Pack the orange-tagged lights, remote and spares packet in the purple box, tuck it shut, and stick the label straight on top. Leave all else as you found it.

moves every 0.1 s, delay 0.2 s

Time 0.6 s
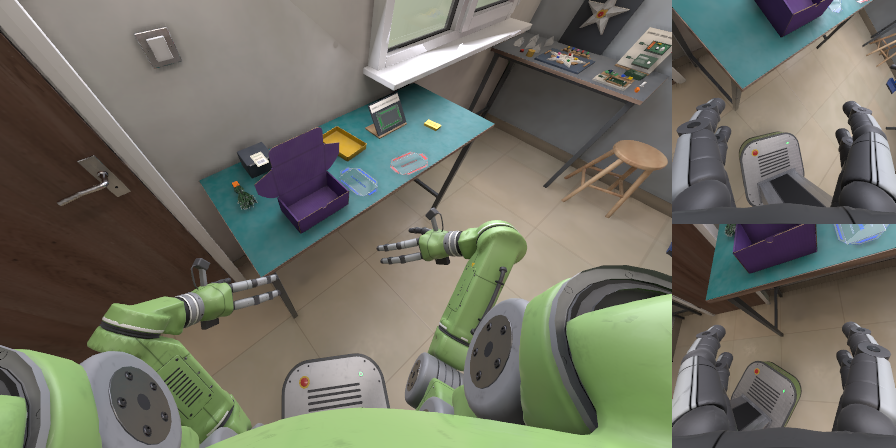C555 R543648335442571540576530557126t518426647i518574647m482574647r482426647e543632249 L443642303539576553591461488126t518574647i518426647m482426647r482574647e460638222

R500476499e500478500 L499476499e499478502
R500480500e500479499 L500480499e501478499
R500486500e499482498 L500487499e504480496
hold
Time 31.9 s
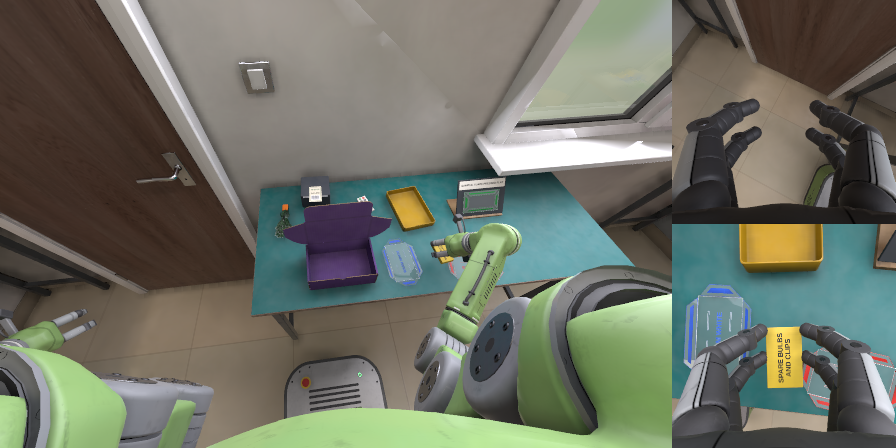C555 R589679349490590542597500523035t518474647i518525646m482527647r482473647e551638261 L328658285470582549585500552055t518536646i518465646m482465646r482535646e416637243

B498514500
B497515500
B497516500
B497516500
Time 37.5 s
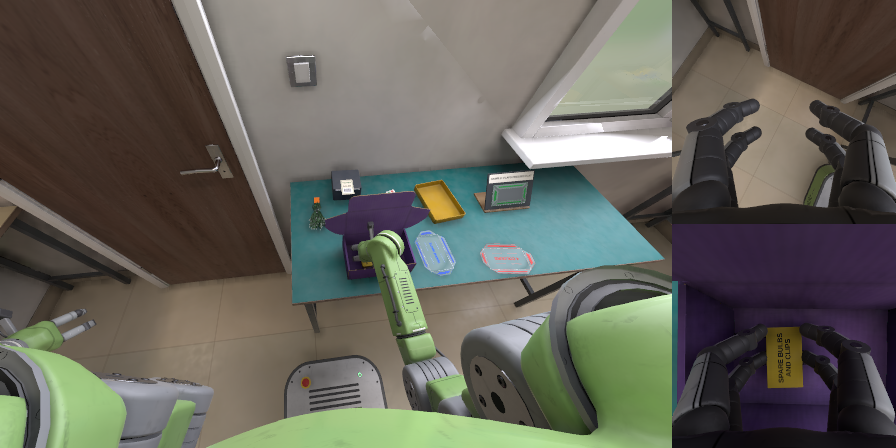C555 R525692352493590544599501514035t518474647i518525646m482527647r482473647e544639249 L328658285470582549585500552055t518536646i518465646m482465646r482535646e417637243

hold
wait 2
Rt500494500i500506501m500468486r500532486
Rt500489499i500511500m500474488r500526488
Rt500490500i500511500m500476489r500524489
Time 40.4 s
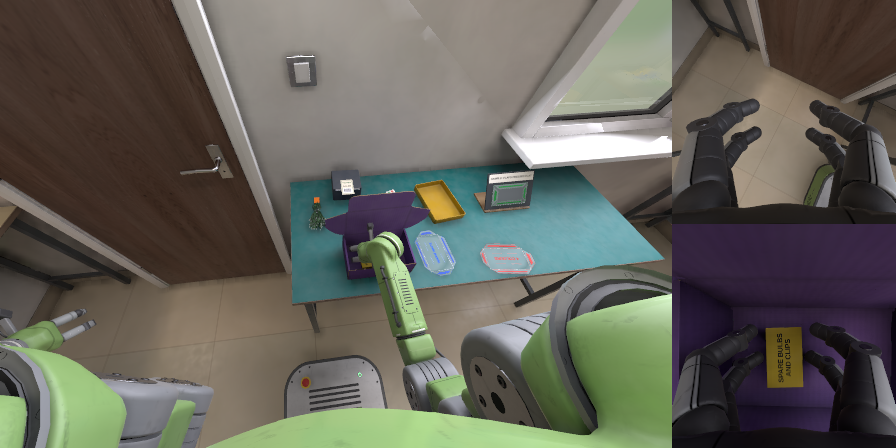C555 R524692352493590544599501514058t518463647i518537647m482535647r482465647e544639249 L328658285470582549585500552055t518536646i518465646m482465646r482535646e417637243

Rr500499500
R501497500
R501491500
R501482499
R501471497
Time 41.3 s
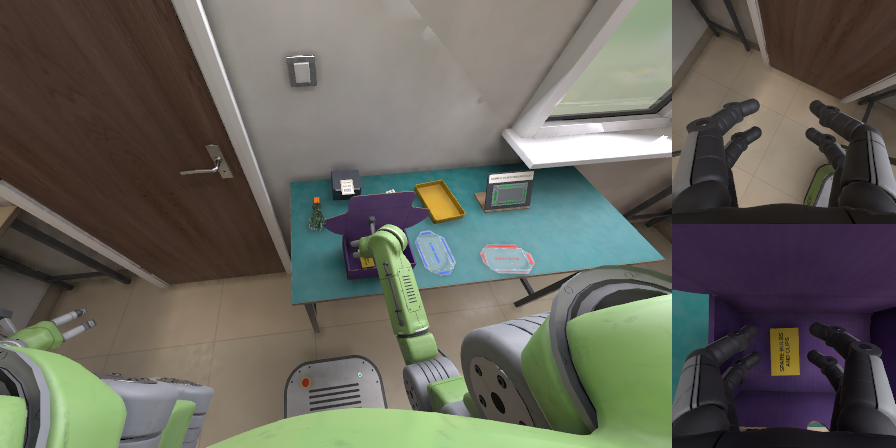C555 R525678351493590544599501514058t518463646i518537647m482537647r482463646e544637249 L328658285470582549585500552055t518536646i518465646m482465646r482535646e417637243

R502483497
hold
R501498499
hold
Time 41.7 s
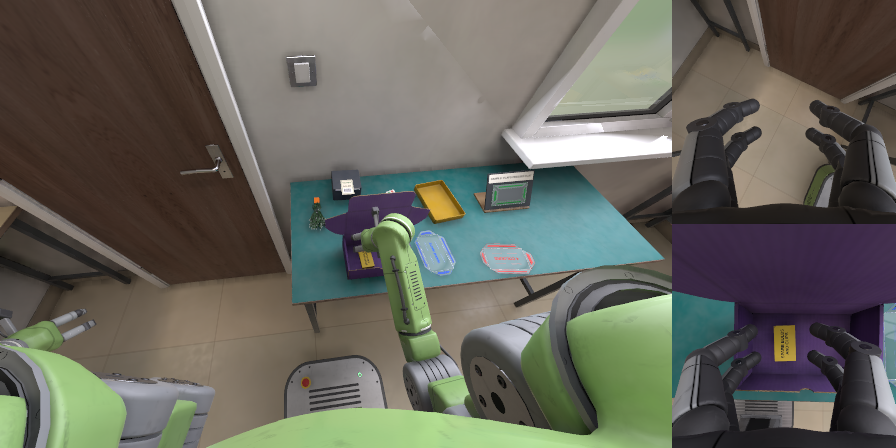C555 R525667349493590544599501514058t518463646i518537647m482537647r482463646e543637250 L328658285470582549585500552055t518536646i518465646m482465646r482535646e417637243

hold
Rt500498501i500502501m500502501r500498501
Rt500489503i500511502m500511502r500489503
Rt500479503i500524502m500524502r500476503
Rt500469500i500531500m500531500r500469500
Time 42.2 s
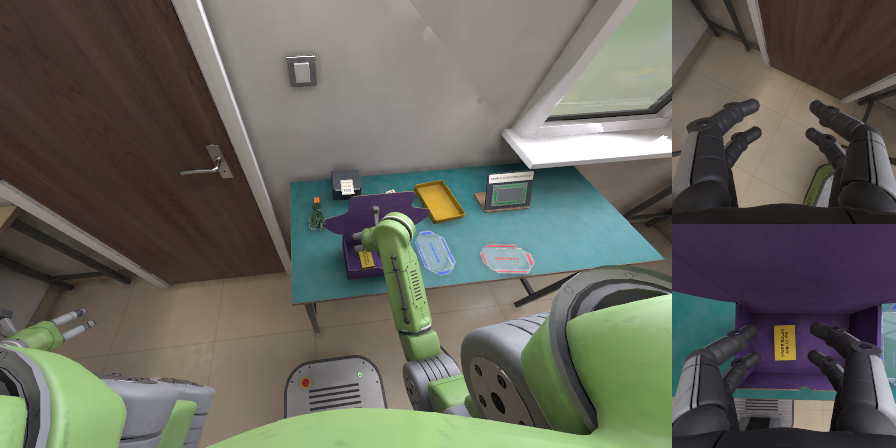C555 R525667349493590544599501514064t518460648i518540648m482540648r482460648e543637250 L328658285470582549585500552055t518536646i518465646m482465646r482535646e417637243

Ri500527497m500527497r500474497
Rt500484497m500516497
hold
hold
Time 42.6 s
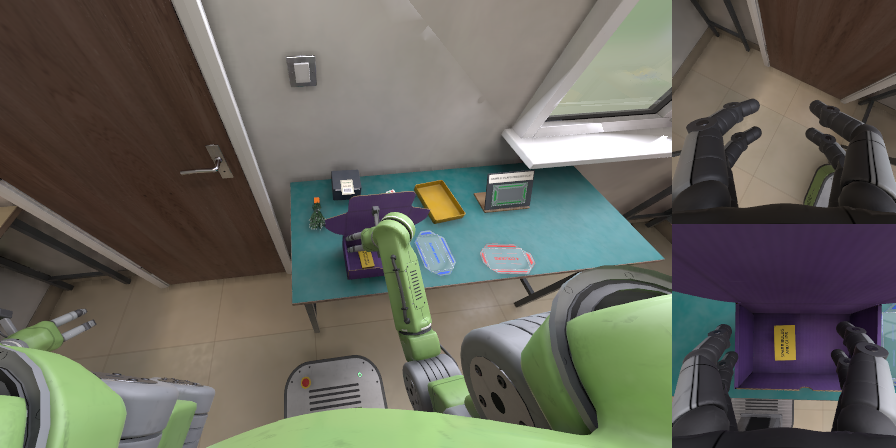C555 R525667349493590544599501514126t518429648i518572647m482572647r482429647e543637250 L328658285470582549585500552055t518536646i518465646m482465646r482535646e417637243

Ri500501500
R497497498t500510499i500494500m500494500r500506500
R491493496500499500500t500513500i500488501m500488500r500511500
R481487493500497500500i500488500m500488500r500512500
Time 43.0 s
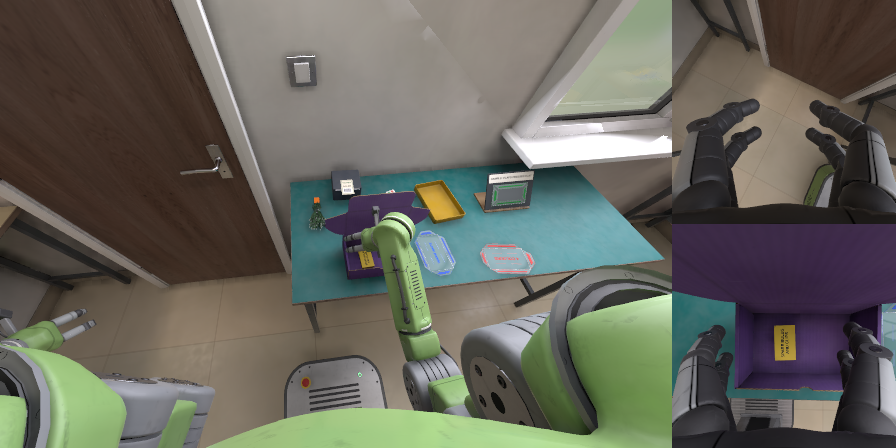C555 R524667349493590544599501514126t518428647i518573646m482573647r482428647e543637250 L328658285470582549585500552055t518536646i518465646m482465646r482535646e417637243

R470480489501495500500t500508500i500489500m500489500r500511500
R461475487501493500500t500506500i500489500m500489500r500511500
R458473486500493500500t500505500i500489500m500489500r500511500
R458473493500494501500t500505500i500489500m500489500r500511500
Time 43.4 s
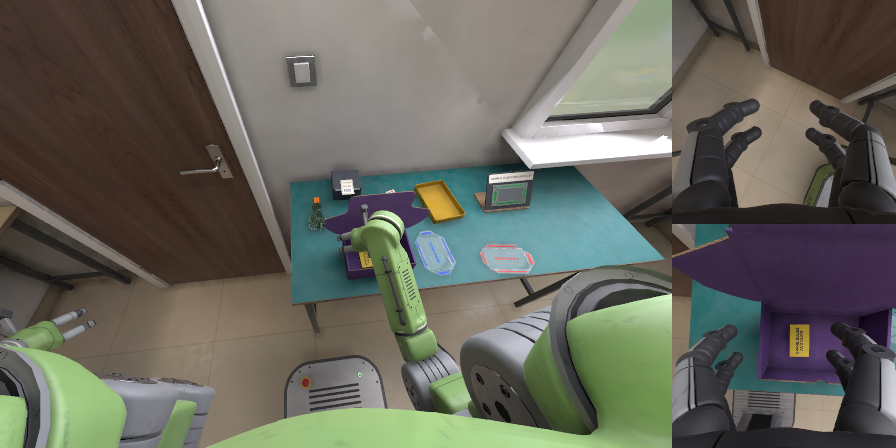C555 R512659345491589544598500521099t518442647i518558647m482558647r482443647e543635252 L328658285470582549585500552055t518536646i518465646m482465646r482535646e417637243

R459475503500495501500t500506500i500489498m500489498r500511497
R461477515500497501500t500507500i500489494m500489494r500511493
R463478526t500508499i500488488m500488488r500512487
R463479532t500508497i500494493m500493491r500505493e469487542 Le500499500
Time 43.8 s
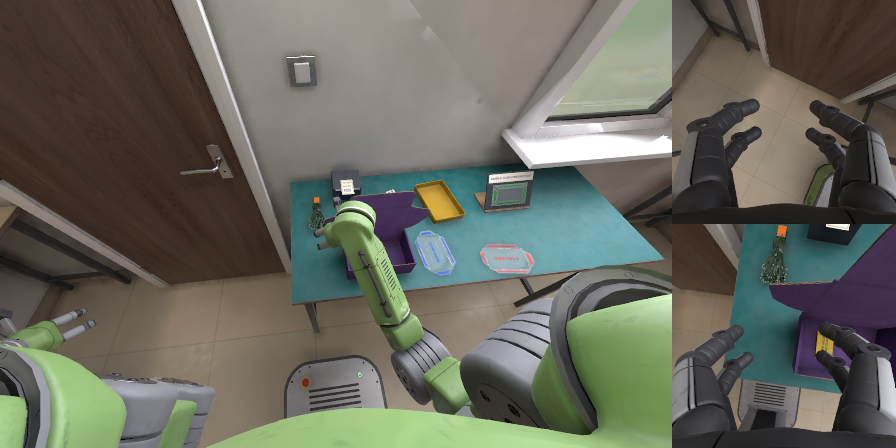C555 R494649346488589544596500527078t518449647i518543645m482543645r482458644e536631262 L328658285470582549585500552055t518536646i518465646m482465646r482535646e417637243

R463479534t500509493i500496493m500496493r500504493
R463479533t500509491i500497495m500497495r500503496
R465479532
R471482527t500504494
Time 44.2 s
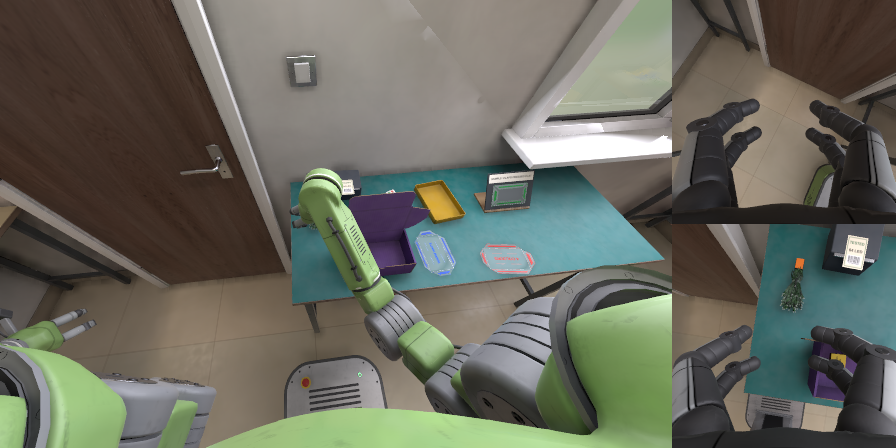C555 R478640361488589543596500527058t518461640i518535635m482534634r482466634e523624279 L328658285470582549585500552055t518536646i518465646m482465646r482535646e417637243

R480487518501499501500t500503495
R489493510t500503497i500499499m500499499r500501499
Rt500502501i500495498m500495498r500505498
R501498500t500501499i500500499m500501500r500499500
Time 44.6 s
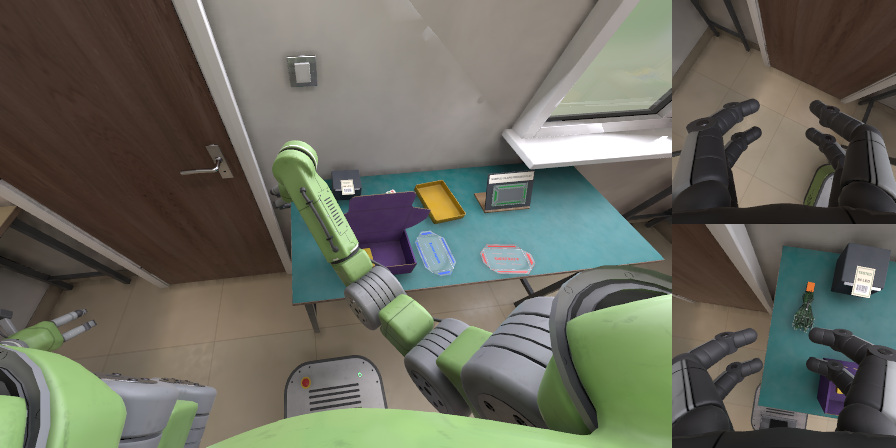C555 R468635370487589543596500528051t518466634i518533632m482533632r482468632e516617288 L328658285470582549585500552055t518536646i518465646m482465646r482535646e417637243

R502499499
Ri500503501m500503501r500497501
Rt500500499 B501498500
B503493500
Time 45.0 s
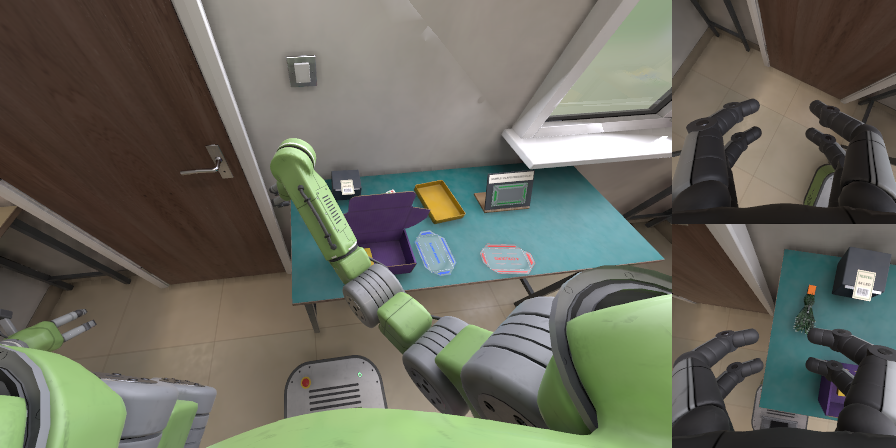C555 R468635370487589544596501528049t518467633i518532631m482533632r482467632e515617288 L328658285470582549585500552055t518536646i518465646m482465646r482535646e417637243

B505485500
B508476500
B511467500
B514459500
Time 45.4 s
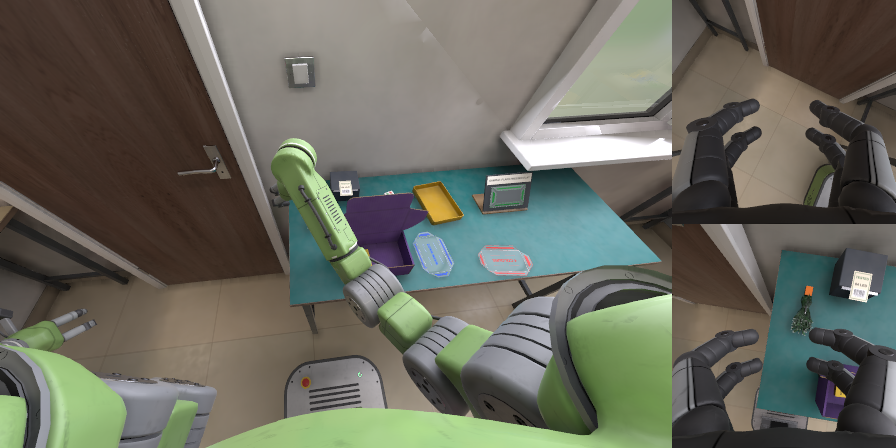C555 R469635371487589544596500528050t518467632i518533632m482533632r482467632e518617289 L330659285471582549585499552055t518536646i518465646m482465646r482535646e420637244

B517453500
B519448500
B520443500
B521439499
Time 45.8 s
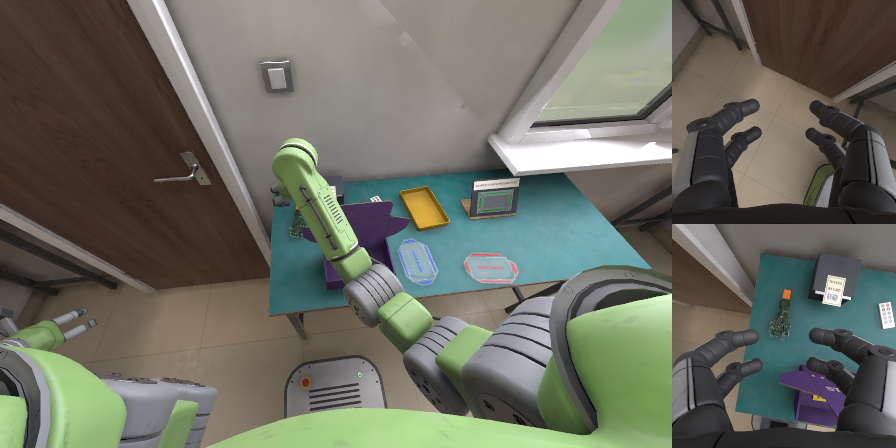C555 R468635371487589544596501528050t518467632i518533632m482533632r482467632e516617289 L329658285470582549586500552055t518536646i518465646m482465646r482535646e418637243

B522435499
B523433500
B523433500
B523433500
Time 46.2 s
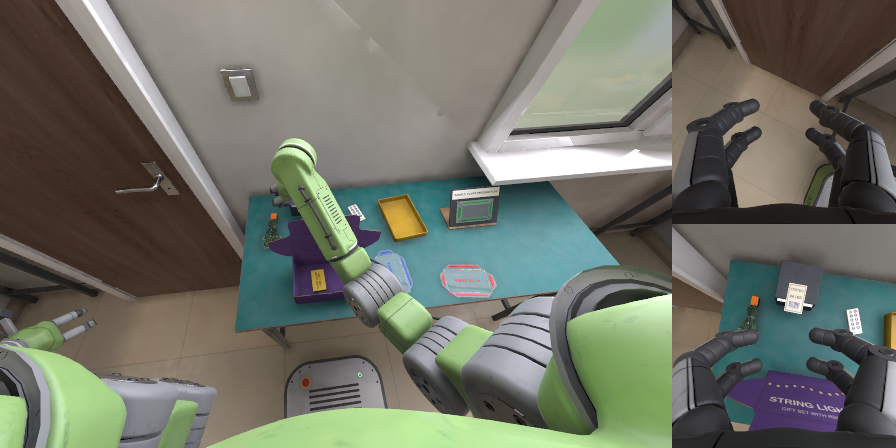C555 R468635370487589544596501528050t518467632i518533632m482533632r482467632e516617289 L329658285470582549585500552055t518536646i518465646m482465646r482535646e418637243

B523434500
B522437500
B521441500
B519445500
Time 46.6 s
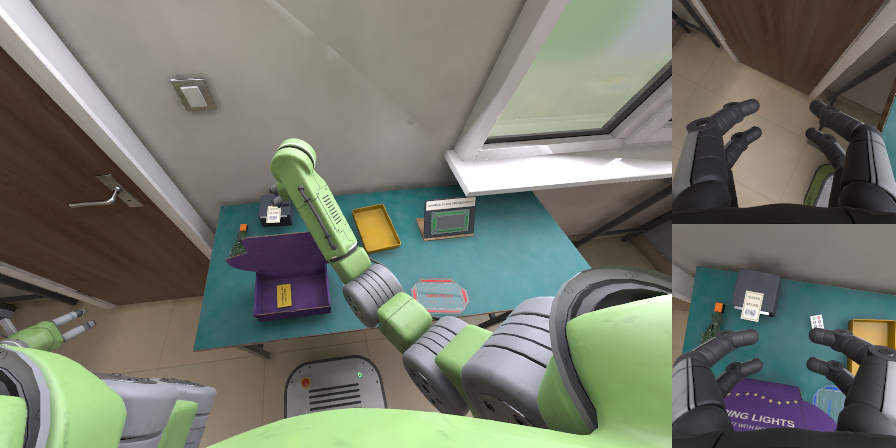C555 R468635370487589544596501528050t518467632i518533632m482533632r482467632e515617288 L328658285470582549585500552055t518536646i518465646m482465646r482535646e417637243

B518449500
B515456499
B513463499
B510471500
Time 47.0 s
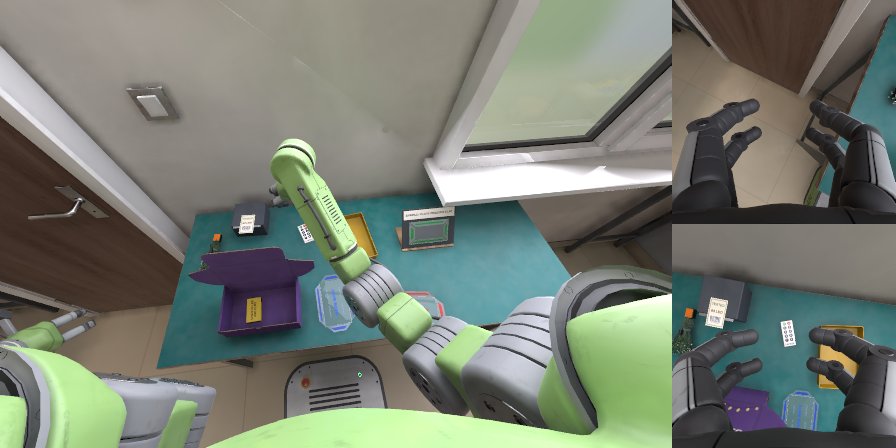C555 R467635370486589544596501528050t518467632i518533632m482533632r482467632e515617288 L328658284470582549585500552055t518536646i518465646m482465646r482535646e416637242

B508478500
B504487500
hold
hold
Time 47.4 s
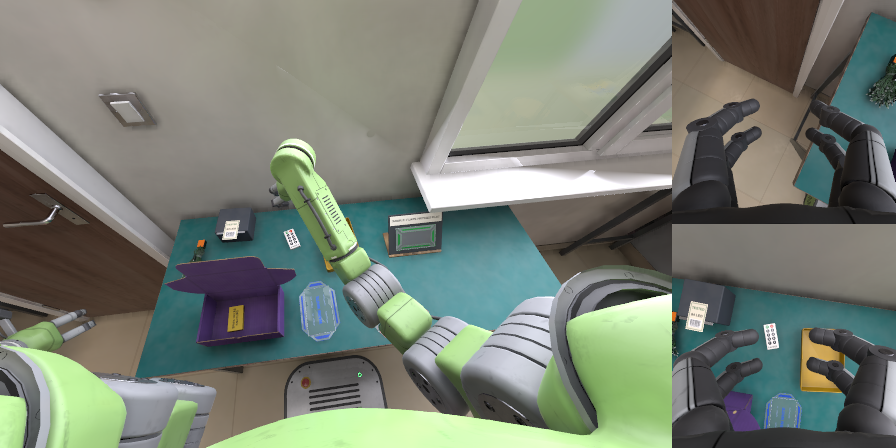C556 R467635370486589543596501528050t518467632i518533632m482533632r482467632e514617288 L328658284470582549585500552055t518536646i518465646m482465646r482535646e416637242

hold
hold
hold
hold
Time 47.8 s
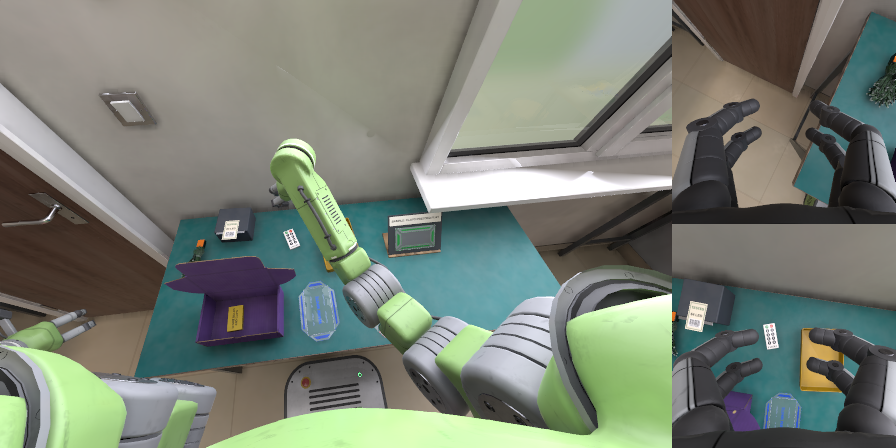C555 R468635370487589544596500528050t518467632i518533632m482533632r482467632e516617289 L329659285471582549585499552055t518536646i518465646m482465646r482535646e418637243

hold
hold
hold
hold
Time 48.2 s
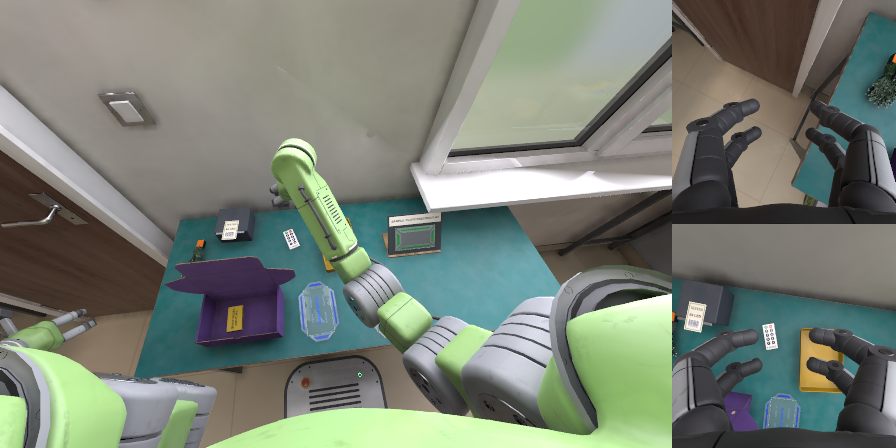C555 R468635370487589544596501528050t518467632i518533632m482533632r482467632e515617288 L328658285470582549585500552055t518536646i518465646m482465646r482535646e417637243

R499505499
R497513499500499500500
R494524498500497500500
R490532498501496500500
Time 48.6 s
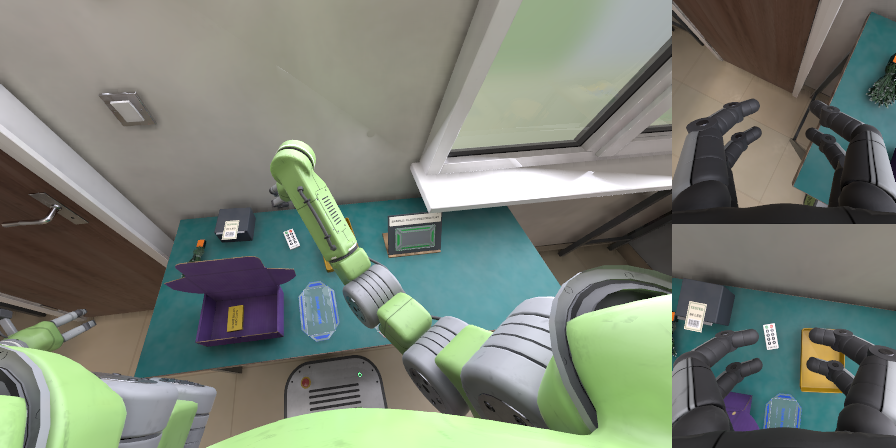C555 R467637370487589543596501529050t518467632i518533632m482533632r482467632e516618288 L328658285470582549585500552055t518536646i518465646m482465646r482535646e417637243

R487538497501496500500
R486541497501496501500
R486543497501496501500
R487543497501495500500
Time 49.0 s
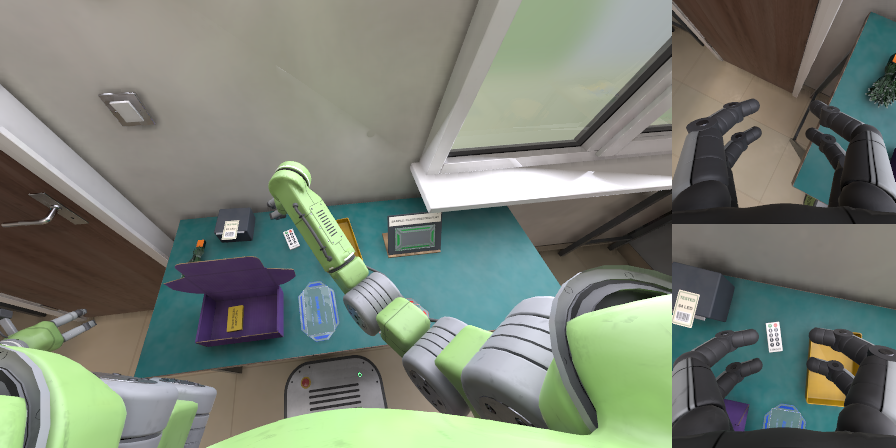C555 R461653370484589543594500534050t518467632i518533632m482533632r482467632e516623285 L328658285470582549585500552055t518536646i518465646m482465646r482535646e417637243

R487540498501495500500
R488536498501496501500
R492527498501497501500
R496517498
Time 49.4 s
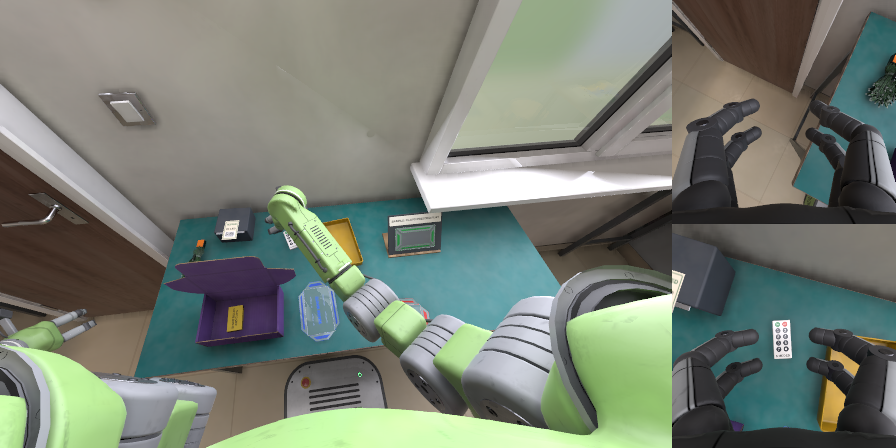C555 R455671369482589542592500540050t518467632i518533632m482533632r482467632e516626283 L328658285470582549585500552055t518536646i518465646m482465646r482535646e417637243

R498507498501499501500
hold
R501499499
hold
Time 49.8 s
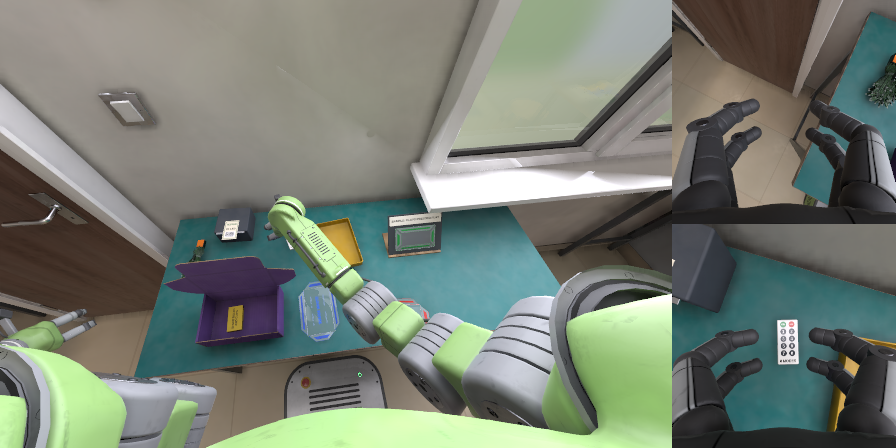C555 R454676369480588543591500542050t518467632i518533632m482533632r482467632e516627283 L328658285470582549585500552055t518536646i518465646m482465646r482535646e417637243

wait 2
R500510504
R500521508
R499531512
R499537514
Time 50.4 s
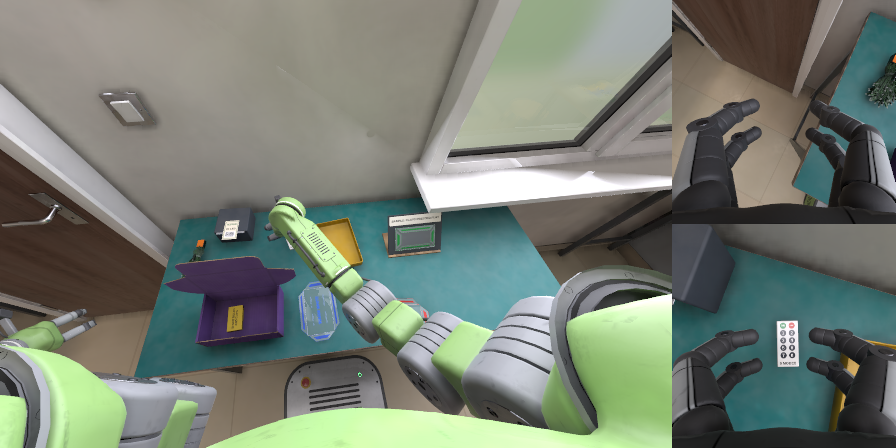C555 R453680371480588543591500542050t518467632i518533632m482533632r482467632e515627284 L328658285470582549585500552055t518536646i518465646m482465646r482535646e417637243

R500534510
R500526505
R500516501
R501509499
